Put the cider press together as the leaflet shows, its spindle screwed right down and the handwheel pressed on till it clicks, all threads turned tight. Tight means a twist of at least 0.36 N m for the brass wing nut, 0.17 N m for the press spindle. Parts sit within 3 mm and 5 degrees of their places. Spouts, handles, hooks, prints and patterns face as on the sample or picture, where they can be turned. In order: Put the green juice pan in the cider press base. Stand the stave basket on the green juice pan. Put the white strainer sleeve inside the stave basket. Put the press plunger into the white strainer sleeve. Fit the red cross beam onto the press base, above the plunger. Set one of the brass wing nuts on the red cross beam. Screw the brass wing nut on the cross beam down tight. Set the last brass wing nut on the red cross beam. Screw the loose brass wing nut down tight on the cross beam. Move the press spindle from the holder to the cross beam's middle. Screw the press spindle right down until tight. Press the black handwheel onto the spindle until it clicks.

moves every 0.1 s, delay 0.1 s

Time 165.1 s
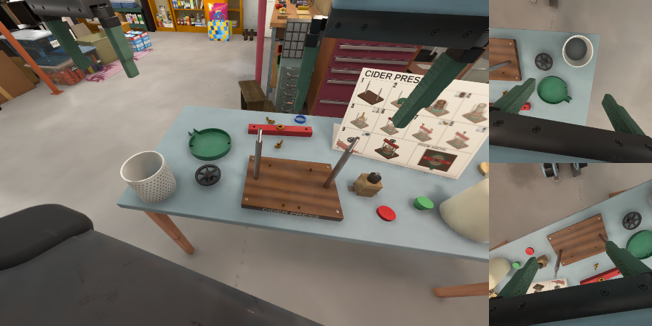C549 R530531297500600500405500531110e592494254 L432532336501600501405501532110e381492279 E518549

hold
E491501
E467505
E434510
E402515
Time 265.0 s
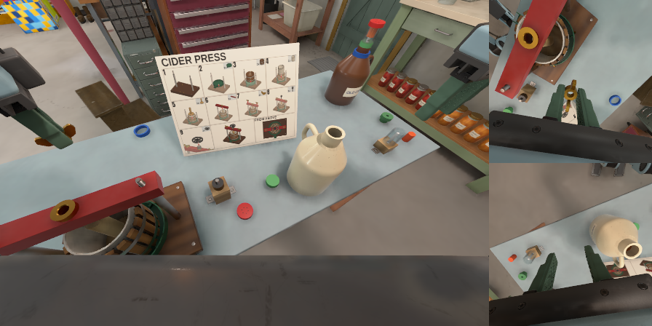C556 R583551311500600500405500470046e632518255 L422553297500600500428500570020e363507247 E500556

B490474504
B488470504
B487467504
B487466505
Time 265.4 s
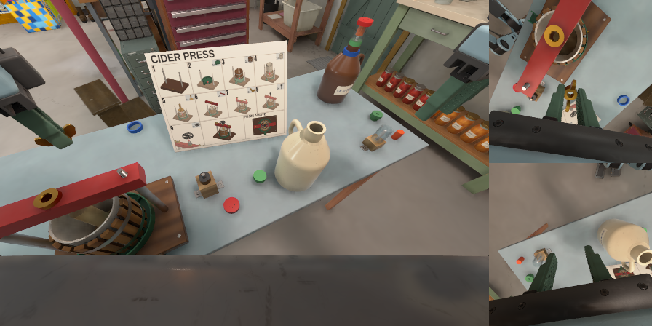C556 R583551311500600500405500470046e631518256 L421553297500600500428500570020e361507248 E500556

B487467505
L500500500 B488469504
B489473504
B491478503
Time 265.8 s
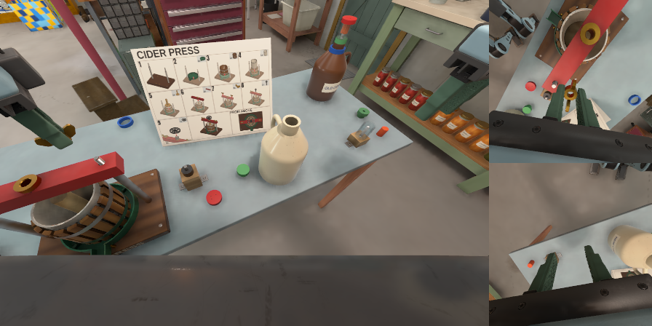C556 R583551311500600500405500469046e630518256 L421553297500600500428500570020e361507248 E500556

B493483502
B496490501
hold
hold
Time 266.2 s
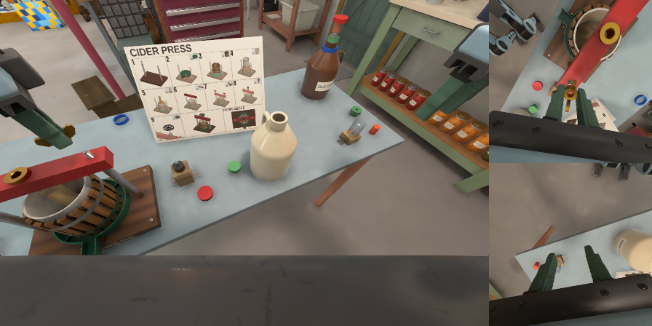C555 R583551311500600500405500469046e631518256 L421552297500600500428500570020e362507247 E500556

L499503502500495499500 B500500500
L501506502501490498500
L502510502501492499500
L501514502
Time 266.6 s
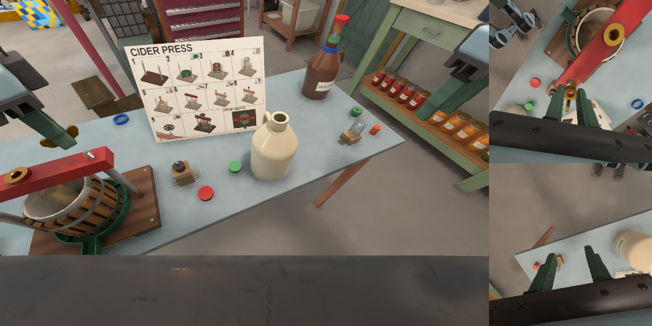C556 R583551311500600500405500469046e632518255 L422554298501600501422501563020e363507247 E500556

L500510501
hold
hold
L500500500
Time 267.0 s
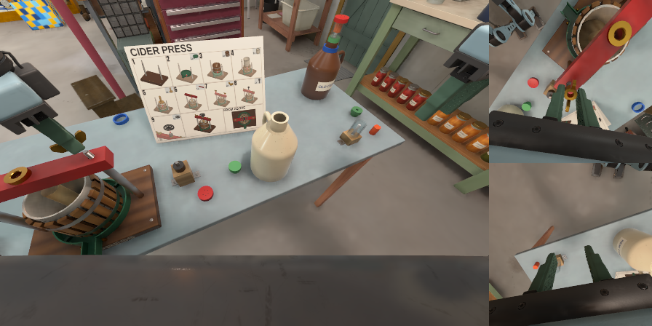C556 R583551311500600500405500470046e632518255 L422558298501600501422501562020e363508247 E500556

hold
hold
L500501500
hold
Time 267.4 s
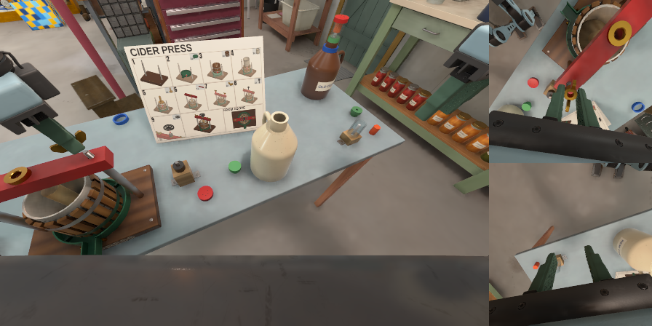C556 R583551311500600500405500470046e632518255 L422558298501600501422501562020e363508247 E500556

hold
hold
L501502500
L501504501
L502504501499499500500
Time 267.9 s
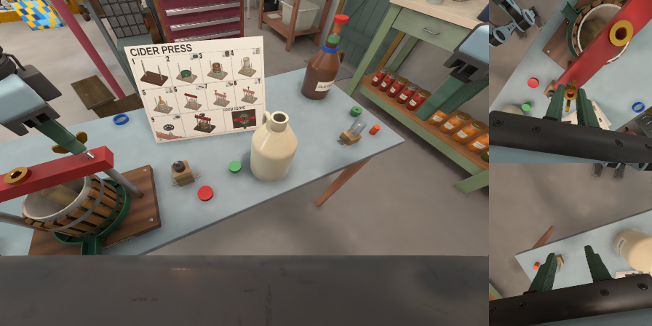C556 R583551311500600500405500470046e632518255 L422559298501600501422501562020e363509247 E500556

L502504501
L501507500
L500509500
L500509500
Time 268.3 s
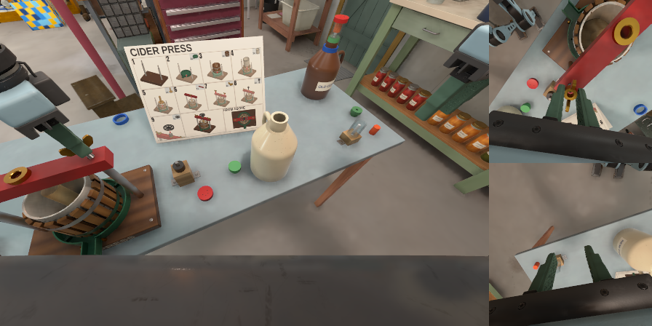C556 R583551311500600500405500469046e632518255 L422561298501600500421501562020e363509248 E500556

L501508500500503499500
L500505500500520500500
L500502500500537500500
L500501500500545500500e499507503
